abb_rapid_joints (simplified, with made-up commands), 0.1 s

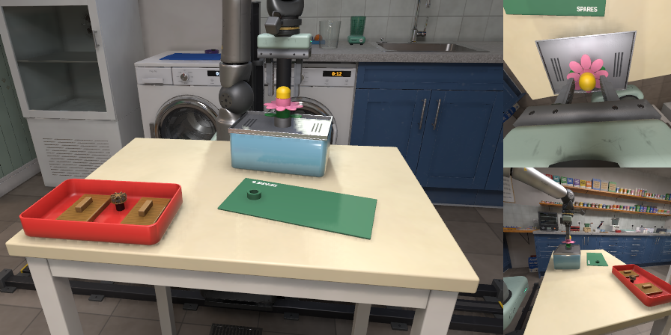R joints -62 1 -36 104 1 76 33, 399 177 175, 0 1 -100, -13 -99 -1, 48. Torso joints 320. Camera 1230 224 360, -90 -13 -41, -14 99 -1
MoveAbsJ [-62.1,0.7,-36.3,103.6,0.8,75.7,32.9], v10, fine, tool0;
g_MoveTo 47.6;
Set_torso [319.7];

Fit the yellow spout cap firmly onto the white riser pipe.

MoveAbsJ [-62.0,1.0,-36.4,103.3,0.9,76.1,32.8], v20, fine, tool0;
g_MoveTo 53.2;
